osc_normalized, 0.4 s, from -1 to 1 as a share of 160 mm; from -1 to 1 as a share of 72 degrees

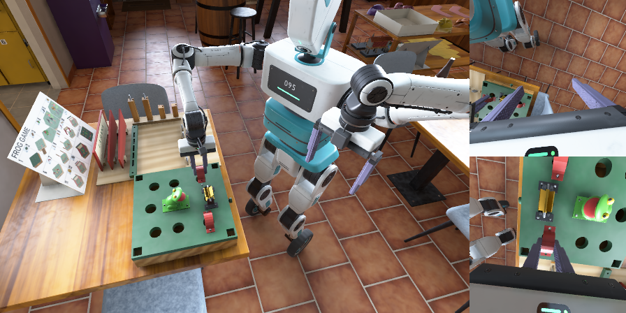R 459 -128 134, -1 -1 -100, 89 -46 0, 30. L 319 304 418, 0 0 -100, 0 100 0, 128. Base. Camera 807 465 939, -46 -51 -73, -76 65 2

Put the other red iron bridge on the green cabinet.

[-0.002, 0.000, -0.052, 0.000, 0.000, 0.000, 0.99, 0.000, 0.000, 0.000, 0.000, 0.000, 0.000, -1.00, 0.000, 0.000, 0.000]
